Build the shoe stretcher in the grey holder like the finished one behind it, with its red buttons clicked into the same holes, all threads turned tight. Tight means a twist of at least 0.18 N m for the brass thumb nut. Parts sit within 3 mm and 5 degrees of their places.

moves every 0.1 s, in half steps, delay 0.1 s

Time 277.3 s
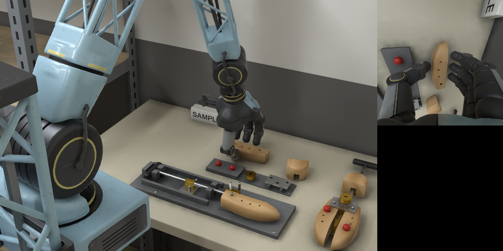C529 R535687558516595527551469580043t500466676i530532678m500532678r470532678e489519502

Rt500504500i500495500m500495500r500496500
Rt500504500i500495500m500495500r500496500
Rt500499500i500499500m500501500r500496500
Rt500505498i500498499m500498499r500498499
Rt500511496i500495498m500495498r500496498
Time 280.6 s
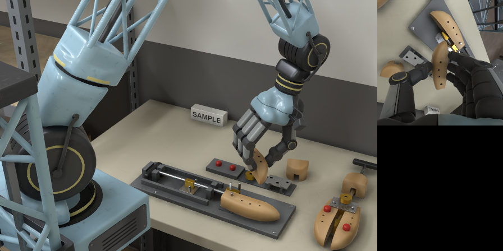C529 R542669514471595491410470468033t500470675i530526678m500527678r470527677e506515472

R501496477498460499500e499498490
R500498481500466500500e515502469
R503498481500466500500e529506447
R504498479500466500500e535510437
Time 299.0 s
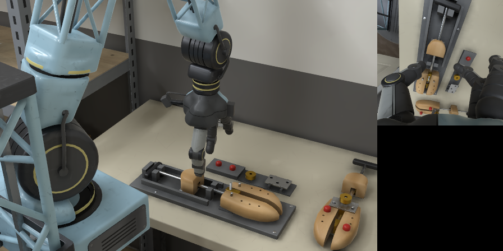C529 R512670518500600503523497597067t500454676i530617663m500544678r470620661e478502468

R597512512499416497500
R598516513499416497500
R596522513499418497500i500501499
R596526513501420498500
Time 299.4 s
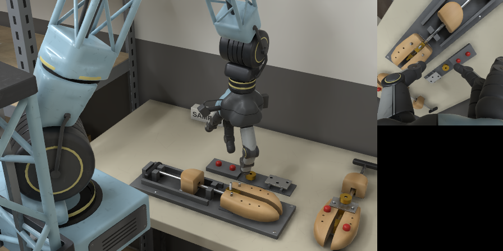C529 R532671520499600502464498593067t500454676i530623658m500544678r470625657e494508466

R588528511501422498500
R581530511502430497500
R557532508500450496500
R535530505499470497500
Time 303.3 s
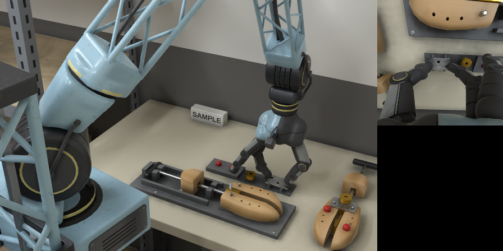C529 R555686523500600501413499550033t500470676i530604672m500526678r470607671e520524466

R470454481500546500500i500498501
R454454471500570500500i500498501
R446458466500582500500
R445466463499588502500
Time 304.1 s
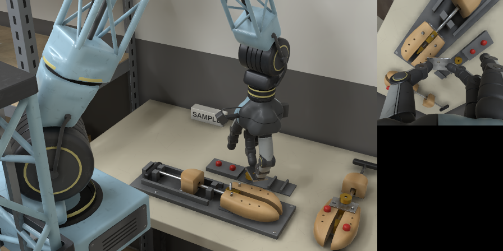C529 R540673513500600501478499598033t500470676i530600674m500526678r470602674e494507465

R449490465499580502500
R459498472499566502500
R472510480499544502500
R486516489499524502500
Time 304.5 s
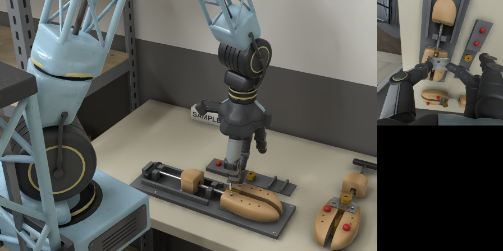C529 R528670505500600502540499591033t500470676i530598675m500526678r470602674e483503464

R495508497
hold
hold
hold
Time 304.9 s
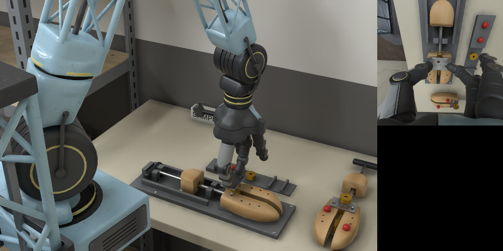C529 R526672504499600501550499586033t500470676i530598675m500526678r470602674e483503465

hold
R502500501
R504500505502500501500
R504504505
R502506501
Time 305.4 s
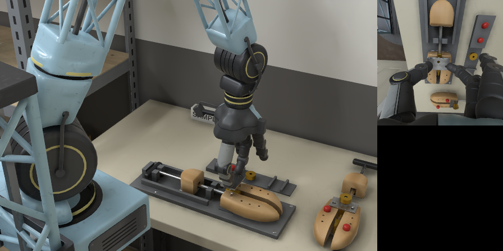C529 R526672504499600501550499587033t500470676i530598675m500526678r470602674e484503465

R500506500
R500504500
R500504500
R500504500
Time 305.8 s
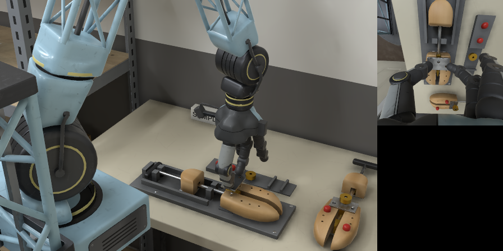C529 R526673504499600502550499587033t500470676i530598675m500526678r470602674e485504466

R500504500
R500506500
R500508500
R500510500
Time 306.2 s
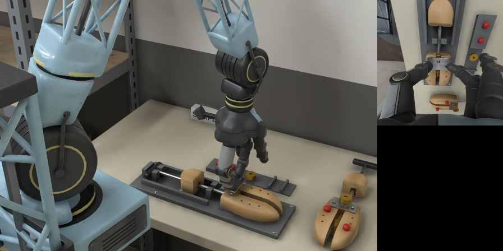C529 R526674504499600502550499587033t500470676i530598675m500526678r470602674e486504466

R500510500
R500512500
R500512500
R500510500
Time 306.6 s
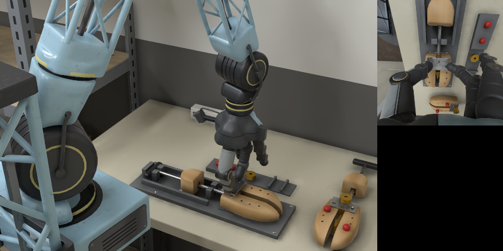C529 R527676504499600502550499587033t500470676i530598675m500526678r470602674e488505468

R500506500
hold
hold
R500500500t500510497i500502499m500484495r500508495
Rt500504498i500512493m500493497
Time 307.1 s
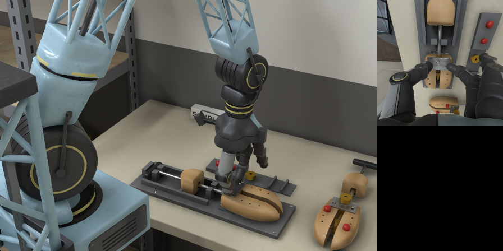C529 R527678504499600502550499587033t500470676i530598675m500526678r470602674e489506469

R500498500t500498499i500516490m500502499r500515489
Rt500496500i500522484m500506500r500519485
Rt500495500i500517487m500507500r500517486
R500498500m500505501r500514488
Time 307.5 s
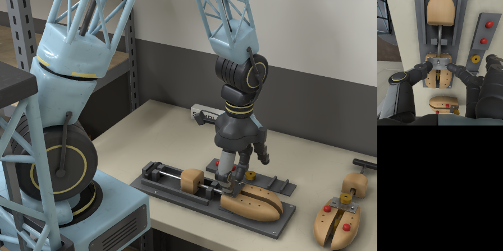C529 R527677504499600502550499587035t500469675i530613666m500528677r470612668e489506468

R500492500t500498500r500509492
R500484500r500508493
R500478500r500505496
R500476500r500504496
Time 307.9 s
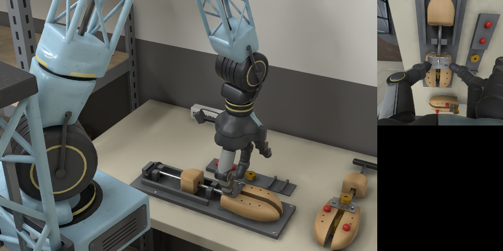C529 R527676504499600502550499587044t500466676i530624657m500533678r470622660e487505467

Rm500499500r500501499
R500494500
hold
hold
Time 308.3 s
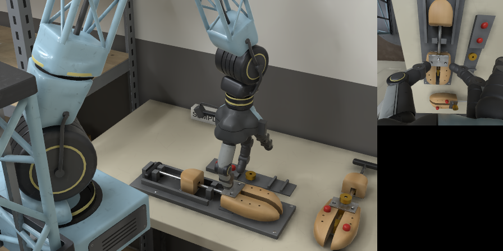C529 R526673504499600502550499587044t500466676i530624657m500532678r470625656e485504466

R504488509500488500500t500501500m500498500
R512480522500474500500t500505500m500494500
R522484544500450500500t500508500m500491500
R530500561498432499500t500511500m500489500
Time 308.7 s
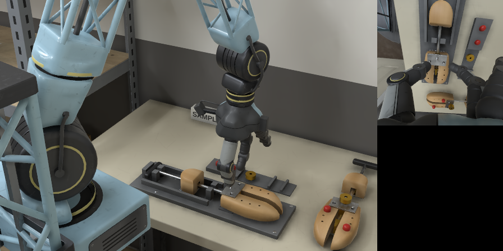C529 R527671506499600502543499590040t500467676i530624657m500530678r470625656e484503465

R536518575499418497500t500511501m500489500
R536528577501414498500t500511500m500494499
R534534574501416498500t500505500m500494500
R532538565501424498500t500505500m500496500
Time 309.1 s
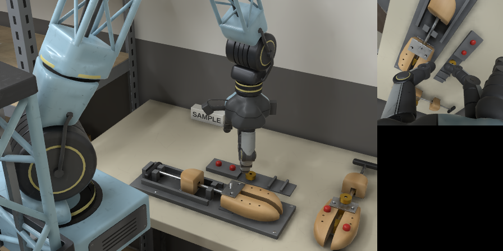C529 R534673520499600501491499600017t500478676i530624657m500518678r470625656e494508470

R522540547501446498500t500502499i500499500m500496499r500499501
R512536529501468498500t500506498i500496503m500491496r500496503e543530518
R506522513501486498500t500502500i500501499m500499500r500499500
Rt500503499i500501500m500496499r500499501
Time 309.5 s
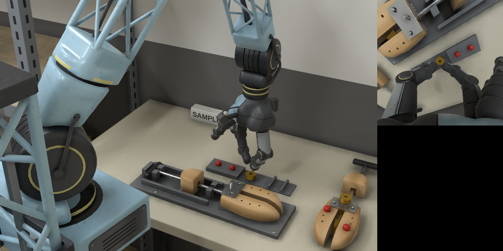C529 R539681530500600500452500588007t500483675i530623658m500513677r470624658e506516475

Rt500506498i500495504m500492497r500495505
Rt500499500i500501500m500501500r500501499
Rt500498501m500505502r500502498
R499504497
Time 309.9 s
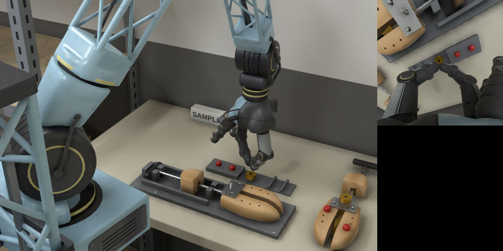C529 R539682531500600500450500587000t500486674i530621660m500508675r470621660e507517475

R498510496
R498516496502500501500
R498520499
R500518500
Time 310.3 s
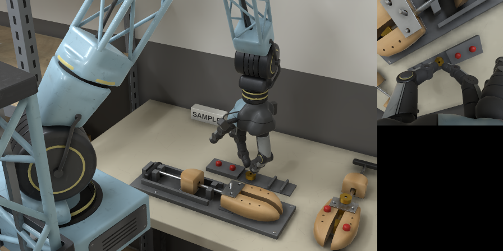C529 R539683530500600501450499587006t500484675i530624657m500514678r470625657e508517476

R500514500
R500508500
hold
hold
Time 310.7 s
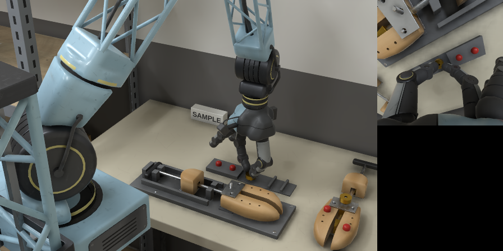C529 R539686530500600501450499587006t500484675i530624657m500514678r470625657e509519477

Rt500502500m500497500
Rt500504500m500496500
Rm500495500
Rm500494500
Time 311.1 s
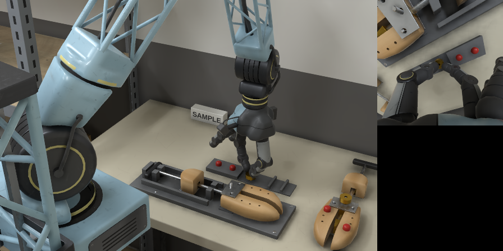C529 R539686530500600501450499587005t500485675i530624657m500513678r470625657e509519477

Rt500499500m500494499
Rt500505498i500498501m500491496r500498502
Rt500511495i500493506m500483491r500493506
Rt500516493i500493506m500477488
Ri500492506r500492506
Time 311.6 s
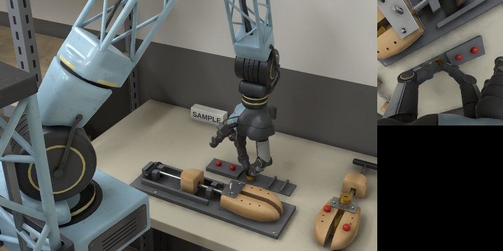C529 R539686530500600501450499587003t500485676i530622659m500511678r470623659e509519477

Ri500492506r500492506
Ri500492506r500492506
Ri500492505r500492505
Ri500492505r500492505
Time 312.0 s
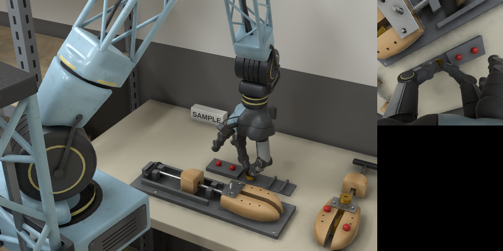C529 R539686530500600501450499587003t500485676i530612666m500511678r470613666e509519477

R501500498i500492505r500492505
R499488497500496500500i500492505r500492505
R495472492500488500500i500492504r500492505
R487454480500466500500
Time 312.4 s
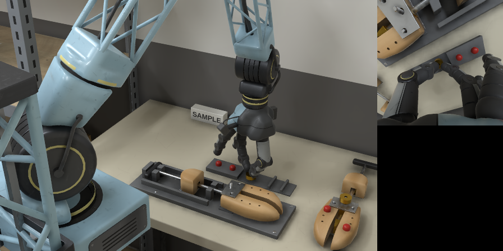C529 R539685530500600501450499586003t500485676i530603672m500511678r470603672e509519477

R479450466500442500500i500496502r500497501
R475452453500424500500i500497502
R473458450500416500500
R471464448500412500500r500497501
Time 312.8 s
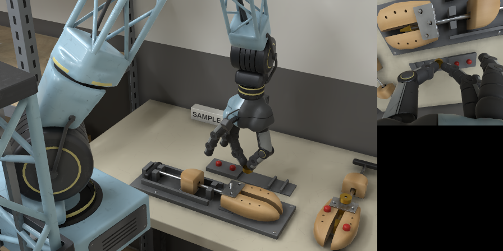C529 R536677525500600501428499569003t500485676i530597675m500511678r470598675e504513466

R471468448500412500500
R473472450500414500500
R473478450500416500500
R473482452500420500500
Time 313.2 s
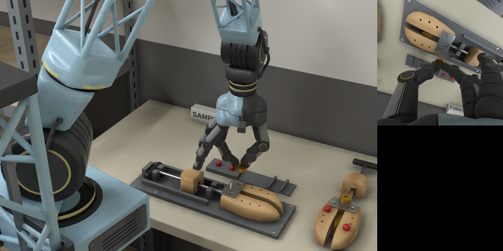C529 R529670514501600501400501507003t500485676i530595677m500511678r470595676e498508452

R476488456499426502500
R481498467499442502500
R488510478500462500500
R493512489500482500500
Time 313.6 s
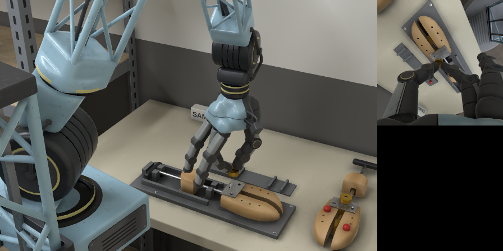C529 R524667505500600501409501458003t500485676i530595677m500511678r470595676e495506443

R498506496500494500500
hold
hold
hold
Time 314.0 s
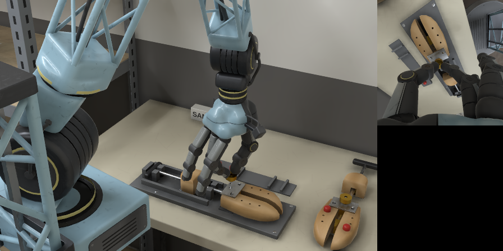C529 R523669503500600501413501450003t500485676i530595677m500511678r470595676e495506442

R502500504497500501500
hold
R502506504497498501500
R498510499
R498510499
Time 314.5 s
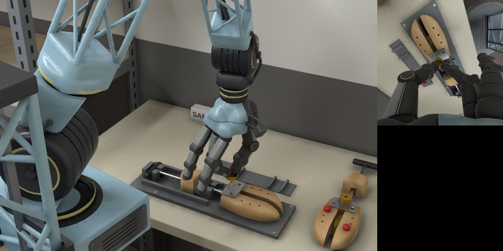C529 R524669504500600500413500450003t500485676i530595677m500511678r470595676e497507443

R501506498
R500504500
R500504500
R500504500
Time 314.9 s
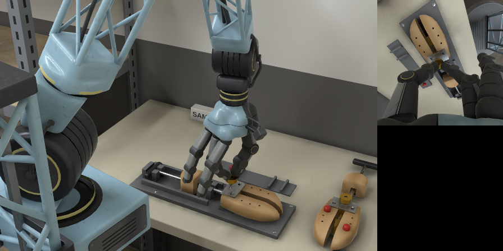C529 R524671504500600499414499450003t500485676i530595677m500511678r470595676e498507443

R500504500
R500508500
R500510500
R500510500
